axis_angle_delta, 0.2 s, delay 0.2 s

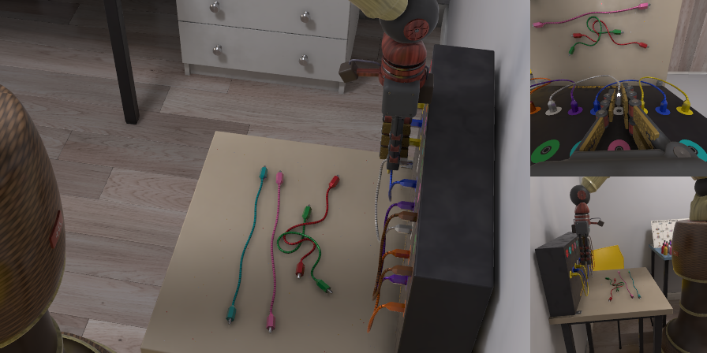R 739 145 937, 3 -1 -100, 8 100 0, 12. Camera 603 -798 1878, -5 68 -73, 100 7 -1

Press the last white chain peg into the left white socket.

position: 1.3 -0.2 0.1; rotation: 0.56 0.83 -0.01 0.7; gripper: 0.0
